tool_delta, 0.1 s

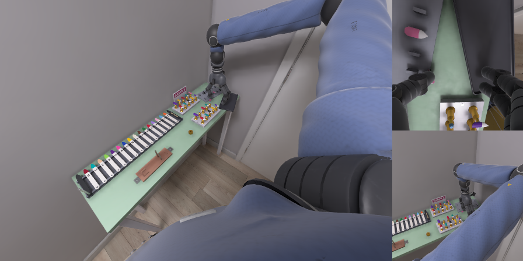R 142 538 728, 11 99 -8, 79 -14 -60, 80, tips 0 -52 176, 15 51 178, -15 51 178. Base. Camera 572, 0 77 64, 100 0 0

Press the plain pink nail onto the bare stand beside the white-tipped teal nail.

R489502501500497518501t500500500i500499500m500499500 B500500500
